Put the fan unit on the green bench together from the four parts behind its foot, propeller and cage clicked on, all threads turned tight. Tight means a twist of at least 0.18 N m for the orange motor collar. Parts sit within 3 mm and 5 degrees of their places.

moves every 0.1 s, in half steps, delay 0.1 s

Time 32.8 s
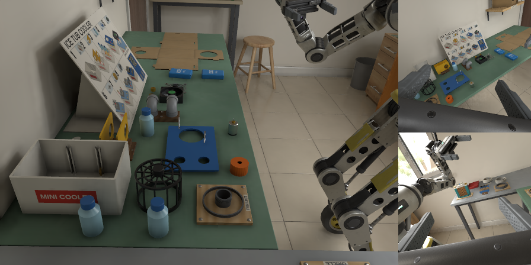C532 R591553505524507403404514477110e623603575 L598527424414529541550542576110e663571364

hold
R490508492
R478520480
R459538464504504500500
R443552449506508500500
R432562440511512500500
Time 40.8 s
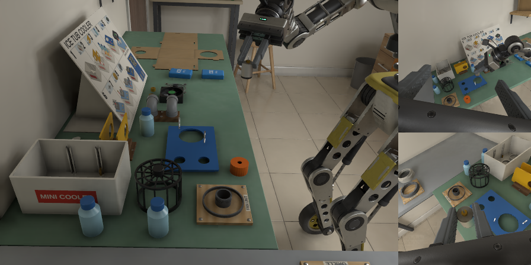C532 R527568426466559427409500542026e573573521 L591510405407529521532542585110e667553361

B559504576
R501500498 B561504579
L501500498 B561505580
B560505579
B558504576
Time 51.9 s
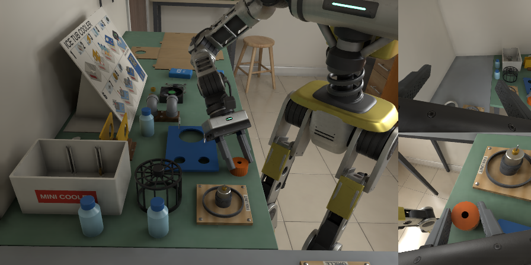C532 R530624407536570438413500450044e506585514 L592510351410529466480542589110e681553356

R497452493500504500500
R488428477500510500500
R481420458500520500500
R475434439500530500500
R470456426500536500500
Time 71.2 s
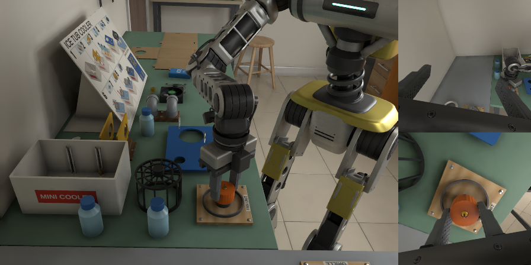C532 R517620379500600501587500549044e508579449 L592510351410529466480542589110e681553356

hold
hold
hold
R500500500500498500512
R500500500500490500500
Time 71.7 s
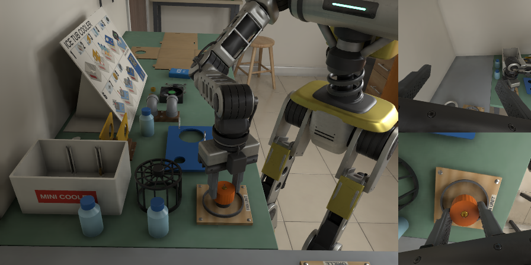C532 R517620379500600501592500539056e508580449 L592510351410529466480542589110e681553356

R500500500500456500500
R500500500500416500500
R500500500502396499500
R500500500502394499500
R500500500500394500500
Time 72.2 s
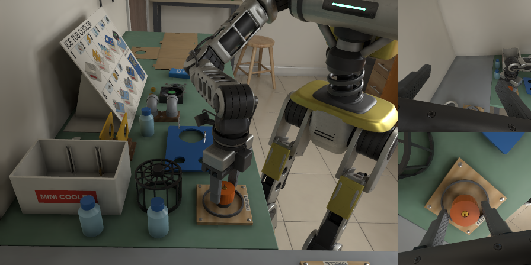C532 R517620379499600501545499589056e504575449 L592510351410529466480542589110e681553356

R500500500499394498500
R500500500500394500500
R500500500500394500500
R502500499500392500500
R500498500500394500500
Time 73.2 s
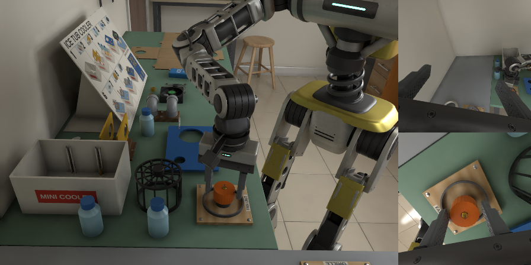C532 R517620379499600500400499508056e497564449 L592510351410529466480542589110e681553356

R500500500499394498500
R500500500500392500500
R500500500500394500500
R500500500500394500500
R500500500500394500500
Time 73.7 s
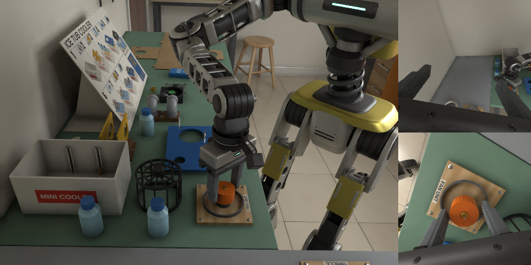C532 R517620379500600500438500422056e495559448 L592510351410529466480542589110e681553356

R502500499500392500500
R500500500502392499500
R500500500502394499500
R500500500500394500500
R500500500500394500500
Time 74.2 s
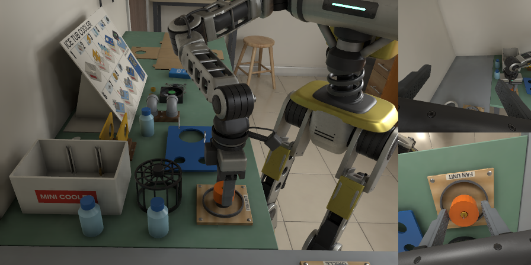C532 R517620379500600500530500405056e494556447 L592510351410529466480542589110e681553356

R500500500500394500500
R500500500500394500500
R500500500502400499493
R500500500502436499500
R500500500500482500491e501506502
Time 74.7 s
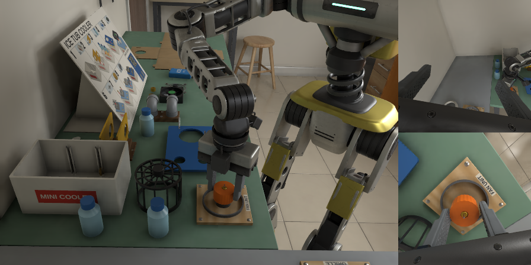C532 R517620379500600501592500460049e494553446 L592510351410529466480542589110e681553356

R500500500500540500500
R500500500500588500500
R500500500498610501500
R500500500498612501494
R502500499500612500500
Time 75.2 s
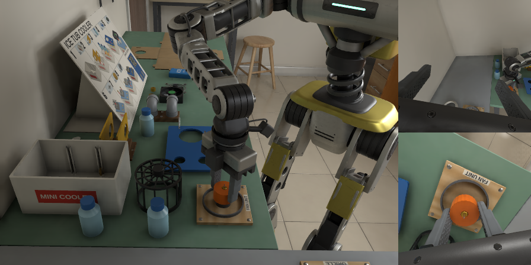C532 R517620379500600500544500410044e494556447 L592510351410529466480542589110e681553356

R502500499500614500500
R502500499500614500500
R502500499500612500500
R501500497498612501500
R501500497498614501500
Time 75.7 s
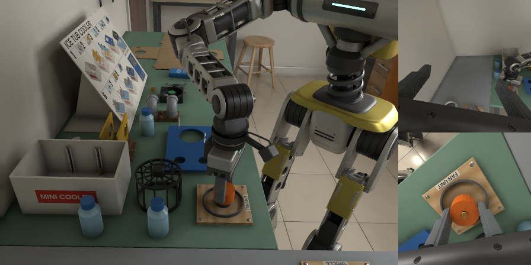C532 R517620380500600500445500417044e495559448 L592510351410529466480542589110e681553356

R501500497498614501500
R501500497498612501500e510524503
R501500497499612503500
R499500498499612503500
R499500496499614503500
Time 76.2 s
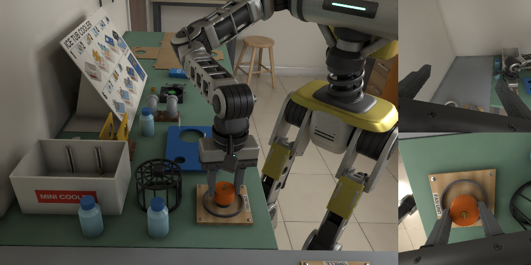C532 R517620380500600500400500505044e497564449 L592510351410529466480542589110e681553356

R499498496499614503500
R499498496499612503500
R499498496499612503500
R499498496501614502500
R497500499501614502500
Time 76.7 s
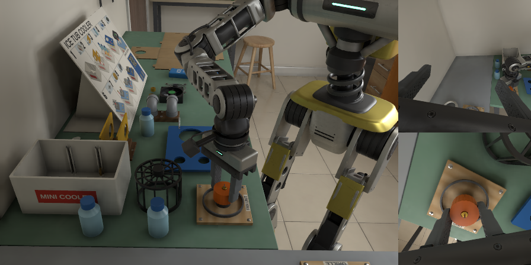C532 R517620380500600500453500589044e500569449 L592510351410529466480542589110e681553356

R497500499501614502500
R499500498501614502500
R502500499501616502500e523528497
R499500498500612500500
R499500498502572499504
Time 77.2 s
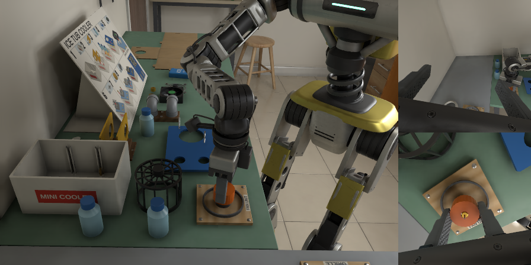C532 R517620380500600501549499587045e504575450 L592510351410529466480542589110e681553356

hold
hold
R499500498498504501500
R499500498498504501504
hold
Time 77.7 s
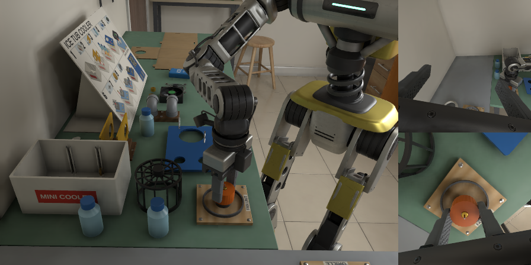C532 R517620380500600501560499580044e505576449 L592510351410529466480542589110e681553356

hold
R499500498500530500500
R499500498500554500500
R499500498500544500500
hold
hold
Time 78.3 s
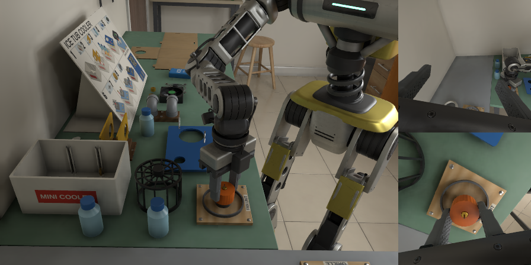C532 R517620379500600501577499564044e506577449 L592510351410529466480542589110e681553356

R499500498500506500500
R499500498500506500512
hold
R500500500
hold
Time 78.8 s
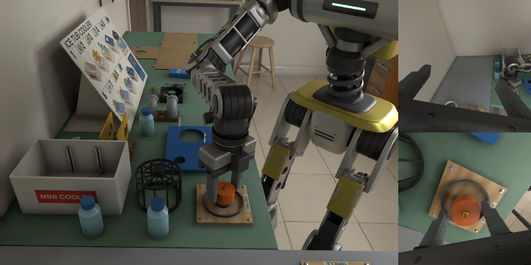C532 R517620379500600501578499562056e506577449 L592510351410529466480542589110e681553356

R501496502
R498480501
R494458502
R484434509501498504500
R470420516502496506500e469458497
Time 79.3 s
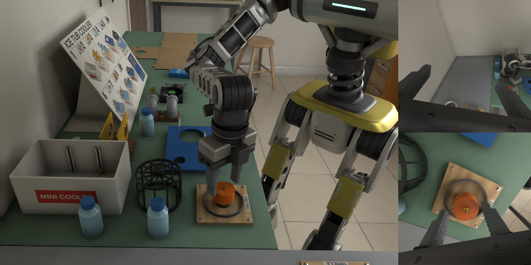C532 R515612380499600501578500562056e504575449 L592510351410529466480542589110e681553356

R448424527505492507500e449438512
R428440540507488508500e436424528
R414460548508486510500e437424541
R406478551509486512497e444428548
R404490551510486513500e453430549
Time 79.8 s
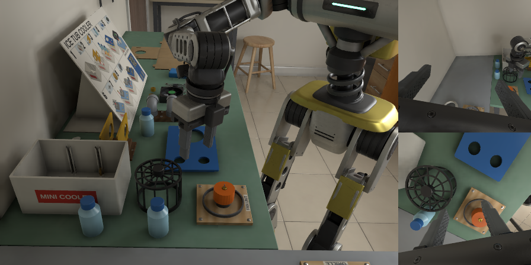C532 R496598391490599507571502570053e489556457 L592510351410529466480542589110e681553356

R402494552509486512495e465452548
R402496550509486512500e477472544
R404498551510486513494
R403496549510486513500
R402496552510486513494
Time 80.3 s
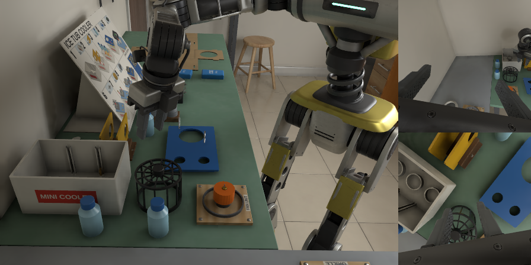C532 R470597404478597513561503579042e482548469 L592510351410529466480542589110e681553356

R402494550510486513500
R403494549509484512500
R403494549509484512500
R402496552510486513500
R404500551510486513500
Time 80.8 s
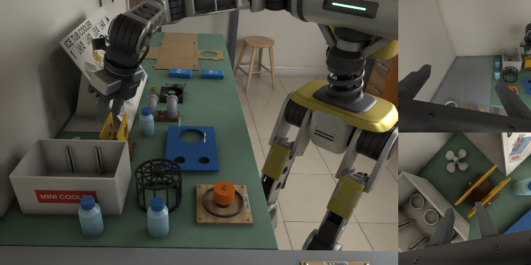C532 R444596418465592518549502587036e480544478 L592510351410529466480542589110e681553356

R405508549510486513500
R408524545509486512500
R418542542506488510500
R441554530505492507500
R463560519502496506500
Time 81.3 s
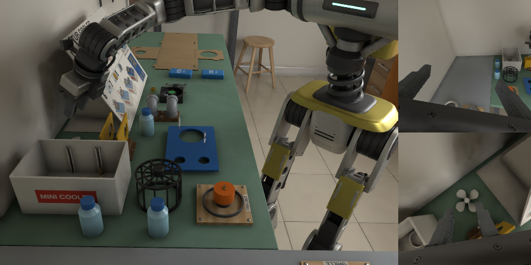C532 R422603429455587520540500592036e480546482 L592510351410529466480542589110e681553356

R481550507501498504500
R493536503
R498516501
R500506500
hold
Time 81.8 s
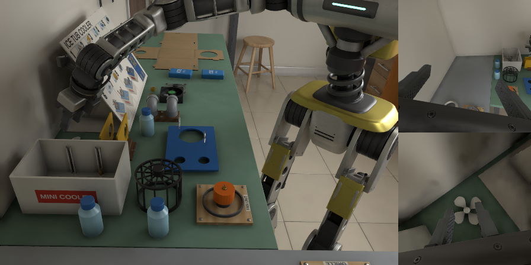C532 R419611431454586520539500592036e481550481 L592510351410529466480542589110e681553356

hold
R498516501499498498500
R496534501499498496500
R494546502496500495500
R496546500496500495500
R496540501499500496500
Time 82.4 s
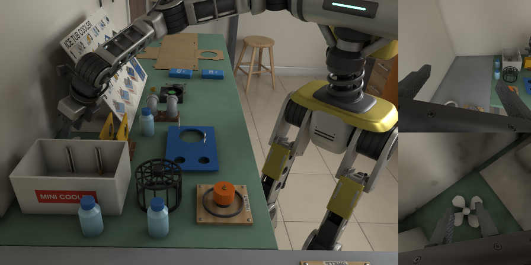C532 R418620431456588518538500592036e482553479 L592510351410529466480542589110e681553356

R496532501499500496500
R496522501
R498512501
R500506500
R500502500
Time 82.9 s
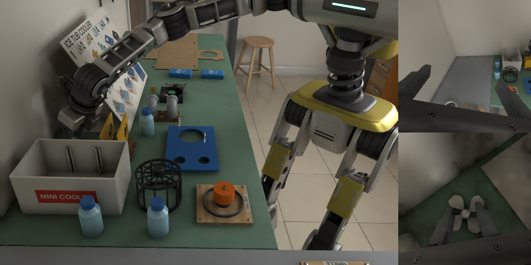C532 R417625431458589517538500592036e483556477 L592510351410529466480542589110e681553356

hold
R500500500500500500464
hold
hold
hold
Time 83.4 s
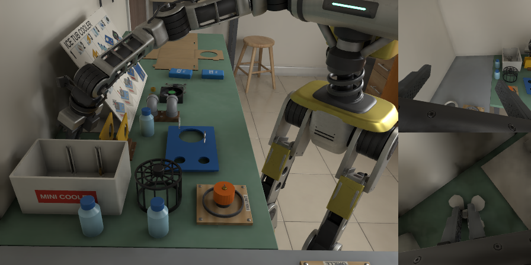C532 R417625431458589517538500592012e483556477 L592510351410529466480542589110e681553356

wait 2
R500478500
R502452499500498500500
R507424495499496498500
R512406493499494498500
R521396487500490500500
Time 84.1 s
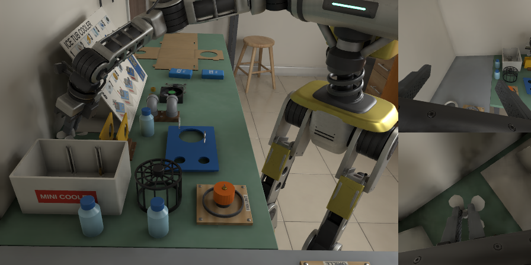C532 R419611430458589516535501594012e481549482 L592510351410529466480542589110e681553356

R534400482500484500500
R553414470500476500500e493462525
R567434462502470499500e496466523
R578462458502464499500e498482516
R581484455500462500500
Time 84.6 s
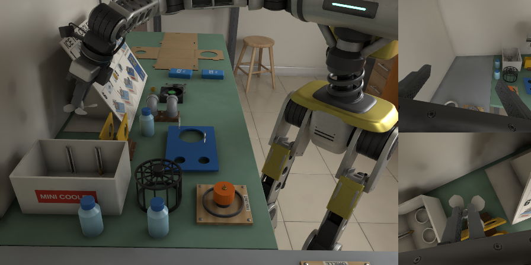C532 R433590422455589506512500599012e479541488 L592510351410529466480542589110e681553356

R583498454499462498500
R581502455499462498500
R583504454500462500500
R583506454500462500500
R583506454502462499500
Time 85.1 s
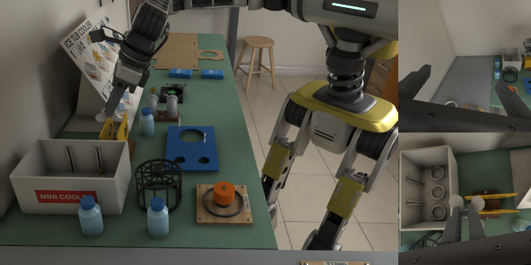C532 R456590410455589489477500597012e479542488 L592510351410529466480542589110e681553356

R583504454499462498500
R585502453499462498500
R585502453500462500500
R585504455500460500500e501498471
R584506456500460500500
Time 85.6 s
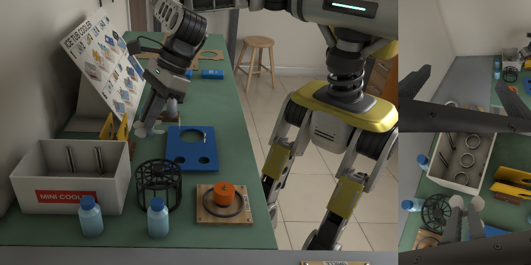C532 R478591398462589475444500583012e480543481 L592510351410529466480542589110e681553356

R584504456500462500500
R585504455500462500500
R585504455499462498500
R586510457499462498500
R586522457500462500500
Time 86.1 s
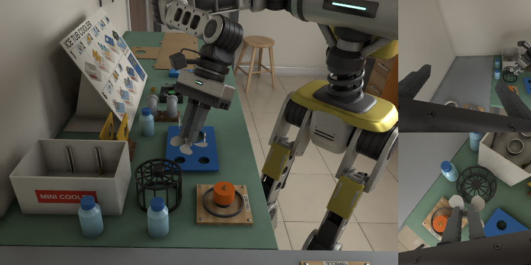C532 R501593386474589463419500559012e482545470 L592510351410529466480542589110e680553356

R582534458500464500500
R564550466500472500500e517522461
R545560478500480500500e514524475
R523552488499488498500
R509536496
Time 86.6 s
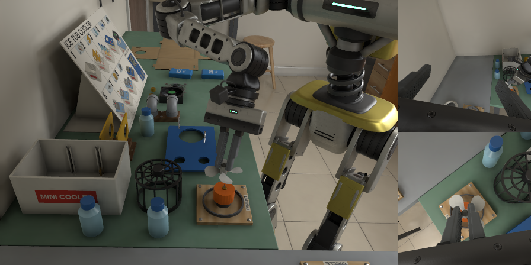C532 R516605378483589458408500538012e486551461 L592510351410529466480542589110e681553356

R502518499
hold
hold
hold
R498508501
R498516501
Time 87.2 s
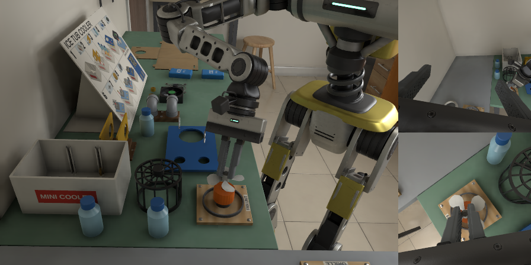C532 R516608378483589458408501538012e486553461 L592510351410529466480542589110e680553356

R498520501
R497516499
R500512500
R500508500
R500506500
